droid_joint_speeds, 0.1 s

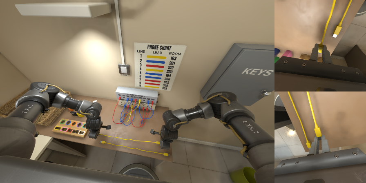R joints 73 16 -121 113 -62 -29 95, 343 -141 847, 0 0 -100, 100 -1 0, 10. L joints 73 39 -123 115 -67 -33 76, 348 341 850, 1 22 -98, -100 3 0, 14. Torso joints 874. Base. Camera 131 10 1571, 69 9 -72, 12 -99 0

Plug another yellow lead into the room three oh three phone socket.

[0.27, 0.12, 0.10, 0.23, -0.13, 0.22, 0.11, 1.00, 0.35, -0.44, -0.10, 0.18, -0.18, 0.19, -0.03, 1.00, 0.005, 0.000, 0.000, 0.00]
